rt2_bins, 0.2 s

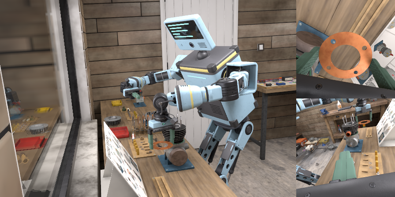R 446 -263 277, 3 98 -18, 100 -3 0, 0. L 624 283 169, 1 -1 -100, 100 -4 1, 103. Base. Camera 1268 1295 672, -49 -84 -23, -86 51 -6

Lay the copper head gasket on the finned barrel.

0 128 128 128 128 128 128 254 115 134 161 128 128 116 22 128 128 128
